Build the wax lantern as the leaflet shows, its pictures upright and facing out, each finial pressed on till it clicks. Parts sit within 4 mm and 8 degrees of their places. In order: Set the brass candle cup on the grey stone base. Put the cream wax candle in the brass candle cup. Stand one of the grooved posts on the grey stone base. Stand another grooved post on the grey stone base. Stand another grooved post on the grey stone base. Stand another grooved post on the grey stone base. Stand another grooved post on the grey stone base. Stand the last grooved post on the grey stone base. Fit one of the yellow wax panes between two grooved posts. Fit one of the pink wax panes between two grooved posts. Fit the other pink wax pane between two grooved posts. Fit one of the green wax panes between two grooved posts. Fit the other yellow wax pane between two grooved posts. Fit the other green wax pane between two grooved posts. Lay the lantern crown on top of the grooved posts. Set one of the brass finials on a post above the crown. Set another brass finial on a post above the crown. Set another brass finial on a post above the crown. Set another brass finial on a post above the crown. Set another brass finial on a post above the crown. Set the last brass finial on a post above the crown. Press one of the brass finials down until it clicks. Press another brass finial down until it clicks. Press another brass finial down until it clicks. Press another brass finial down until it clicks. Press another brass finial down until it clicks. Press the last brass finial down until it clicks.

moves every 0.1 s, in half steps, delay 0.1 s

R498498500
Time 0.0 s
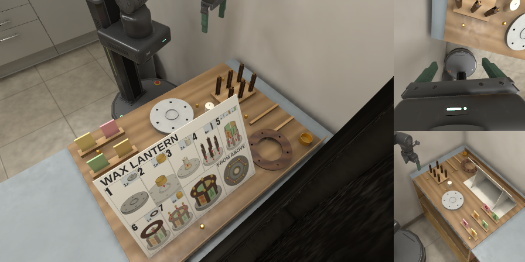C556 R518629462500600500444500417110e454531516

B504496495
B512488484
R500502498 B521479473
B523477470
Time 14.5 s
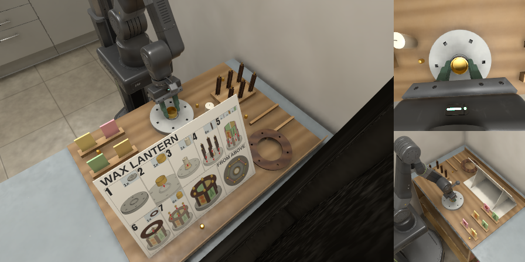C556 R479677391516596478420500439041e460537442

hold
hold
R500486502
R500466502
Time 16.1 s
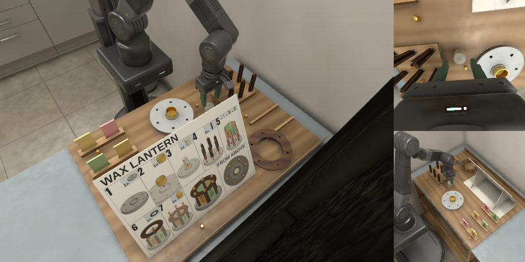C556 R514668399500600500420499440054e475541447

R498498500
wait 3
R496498500
hold
hold
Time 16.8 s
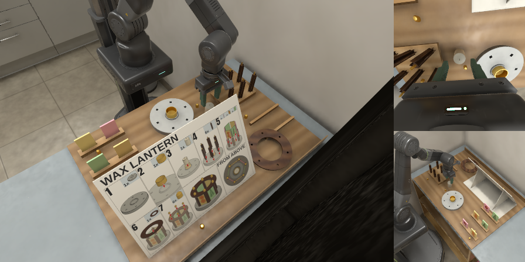C556 R514668398500600500420500440054e475541447

hold
R500518502
R500536502
R498542500
R498538500
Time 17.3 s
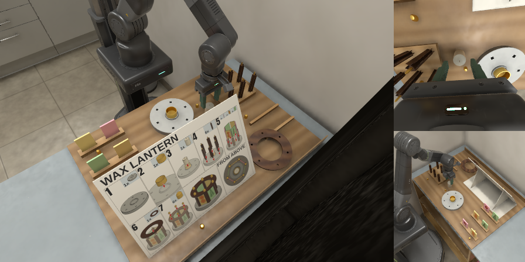C556 R514672398500600500420500440054e477542445

R498528500500498498500
R498516502
hold
hold
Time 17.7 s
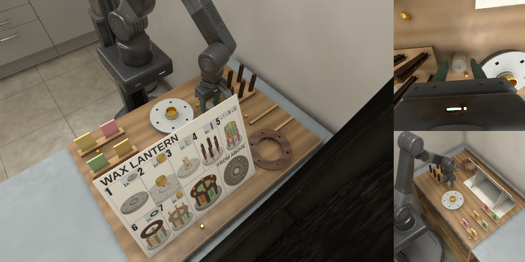C556 R514678398500600500421500439054e481545442

R498498500500500500476
hold
hold
hold
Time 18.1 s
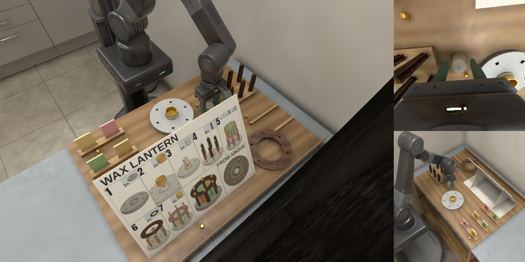C556 R514679398500600500421500439041e481545442

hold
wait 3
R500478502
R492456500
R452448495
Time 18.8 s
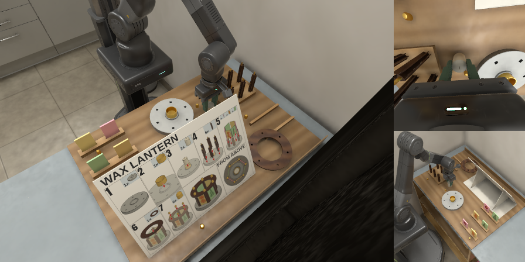C556 R514674398500600500421500439033e478543444

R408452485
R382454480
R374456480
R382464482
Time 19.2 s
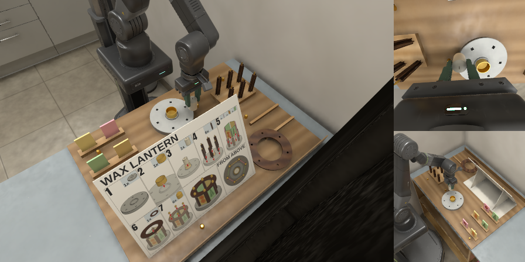C556 R495665395501600500421501439034e466537447

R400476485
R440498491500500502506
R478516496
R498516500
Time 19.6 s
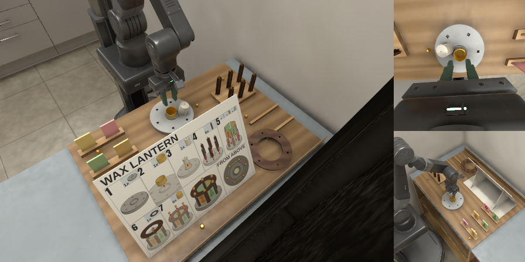C556 R477662392501600500421501439030e454533449

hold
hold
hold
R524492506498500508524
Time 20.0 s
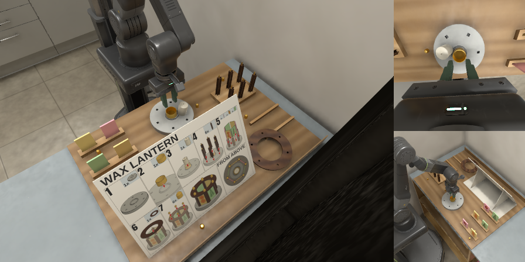C556 R477664392500600500421500439030e455534447

R550486511494500518500
R562490513492500522500
R556498513494500518500
R532500508496500510500
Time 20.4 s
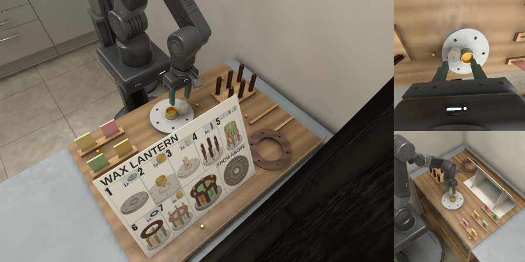C556 R489662395486599496422487439054e463536449

R510498502498500504500
hold
hold
R494518500
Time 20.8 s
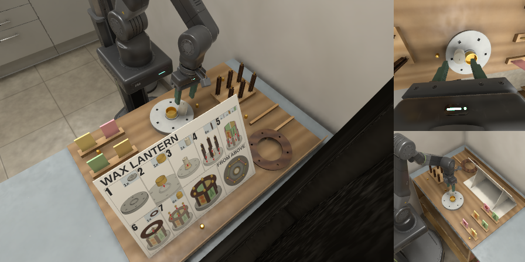C556 R490662395484599495422485439054e465536449

R492536500500500502500
R492544498
R492540498
R494526500
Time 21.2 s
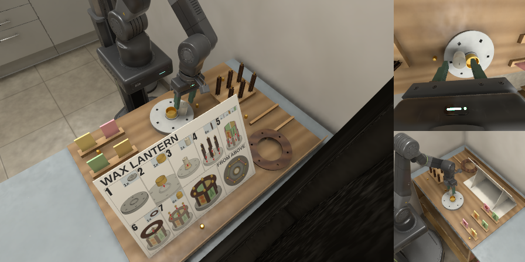C556 R489670394483598495422484439054e468538446

R496514502
R498506502
hold
hold
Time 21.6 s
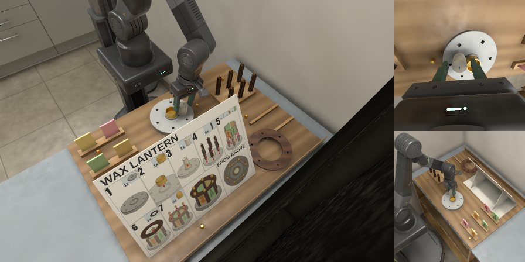C556 R489673394484599495422484439054e471540443

R498498500500500500476
hold
hold
hold
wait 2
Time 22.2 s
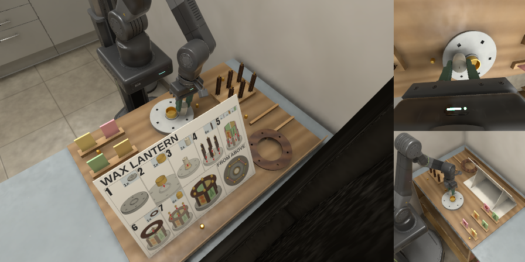C556 R489673394483599495422484439033e471540443

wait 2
R498478502
R496456502500500498500
R476452498504500490500
R456460493506500482500
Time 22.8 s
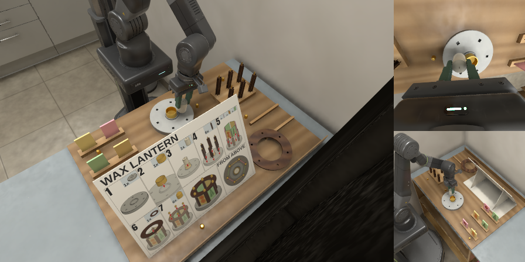C556 R487666394486599496422487439033e465537447

R448470491506502478500
R454482493506502480500
R472500496
R490516500
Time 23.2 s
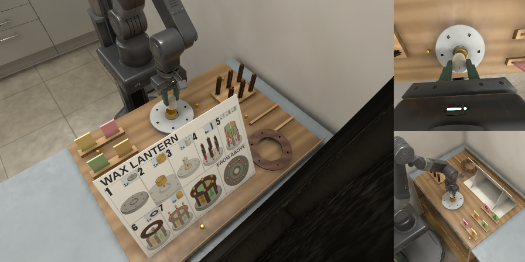C556 R478662392500600500420500440033e455534448

R500516502500500500500
hold
hold
hold
hold
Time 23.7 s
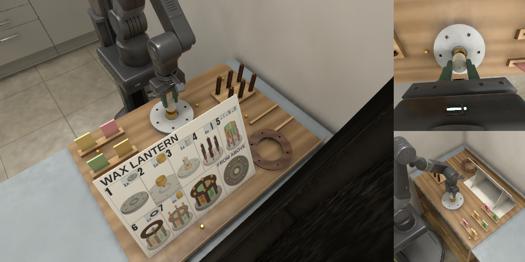C556 R478664392500600500420500440033e456534447

hold
hold
R500500502
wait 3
R498506500
R498512500
R498518500
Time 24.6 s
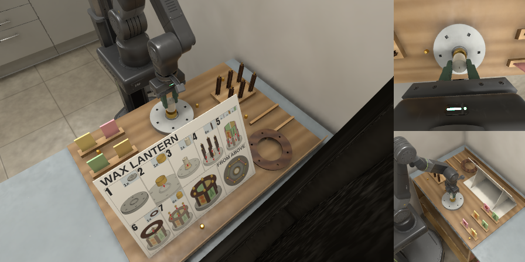C556 R478666392500600500420500440033e457535446

R498520500
R500522502
R500522502
R500518502
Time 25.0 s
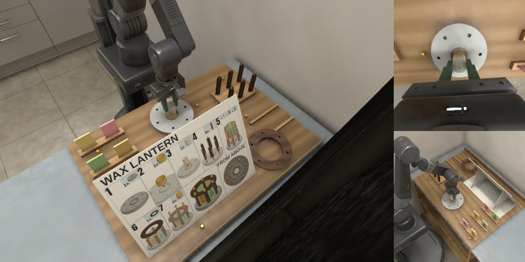C556 R478670392500600500420500440033e459536444

R500510500
hold
R498500502
R498500502
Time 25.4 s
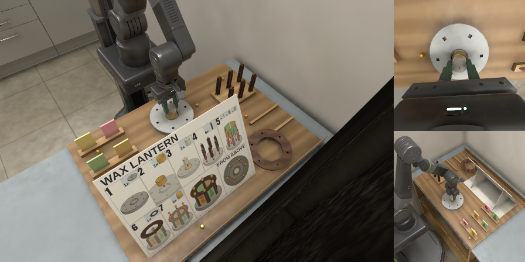C556 R478672392500600500420500440033e460537442

hold
R498500500500500500515
hold
R500500502
R500500502
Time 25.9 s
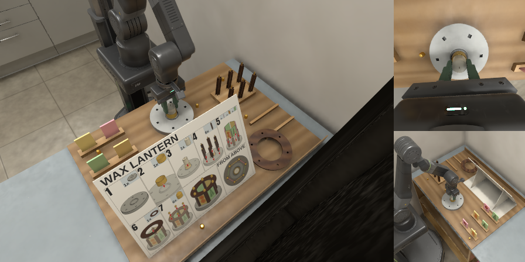C556 R477672392500600500420500440041e460537442

hold
hold
R500494502
R500466502
R504436504500506500500
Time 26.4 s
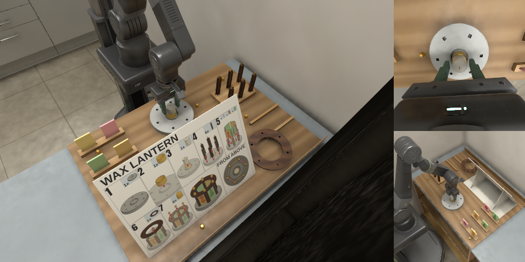C556 R478672392500600500420500440048e460537442

R534436521500534500500
R567454543500566500484
R587466555500582500500
R591468557500588498500
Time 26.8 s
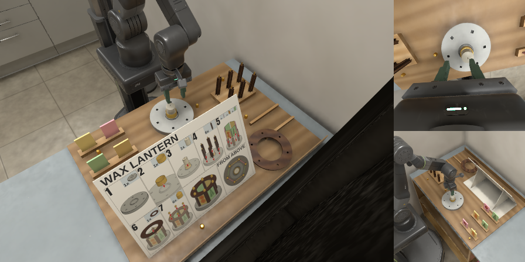C556 R485660397500600500408500461048e456533452

R591468557500590498500
R591470557502590498500
R591470557502590498500
R589472555502590500500
